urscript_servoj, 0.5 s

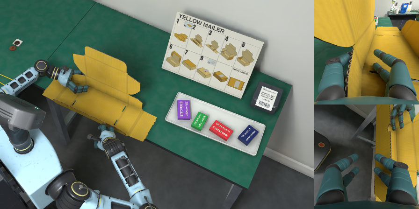R joints 51 50 -78 130 55 -46 43, 363 14 40, 20 68 -70, 75 35 56, 35, tips 19 -26 131, 19 25 131, -19 26 131, -19 -26 131. L joints -11 39 10 96 112 -60 5, 480 278 31, 56 -78 -27, -82 -57 -6, 30, tips 19 23 131, 19 -23 131, -19 -23 131, -19 23 131. Torso joints 617. Base. Camera -66 -714 1692, 37 35 -86, 74 -68 4
servoj([0.8818, 0.8663, -1.3657, 2.2622, 0.9632, -0.7974, 0.7537]) # right
rq_move(176) # right
set_thumb([0.019, -0.026, 0.131]) # right
set_index([0.019, 0.025, 0.131]) # right
set_middle([-0.019, 0.026, 0.131]) # right
set_ring([-0.019, -0.026, 0.131]) # right
servoj([-0.1993, 0.6758, 0.1749, 1.6733, 1.9527, -1.0416, 0.0926]) # left
rq_move(186) # left
set_thumb([0.019, 0.023, 0.131]) # left
set_index([0.019, -0.023, 0.131]) # left
set_middle([-0.019, -0.023, 0.131]) # left
set_ring([-0.019, 0.023, 0.131]) # left
set_torso([0.617])
set_base([0.000, 0.000, 0.0000])

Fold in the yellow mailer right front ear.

servoj([0.9387, 0.9658, -1.2276, 1.8759, 1.8422, -0.9054, 0.4948]) # right
rq_move(175) # right
set_thumb([0.019, -0.025, 0.131]) # right
set_index([0.019, 0.026, 0.131]) # right
set_middle([-0.019, 0.025, 0.131]) # right
servoj([-0.1988, 0.6645, 0.1637, 1.6623, 1.9361, -1.0294, 0.0753]) # left
rq_move(220) # left
set_thumb([0.019, 0.024, 0.131]) # left
set_index([0.019, -0.020, 0.130]) # left
set_ring([-0.019, 0.031, 0.134]) # left
set_torso([0.616])
set_base([0.000, 0.000, -0.0003])
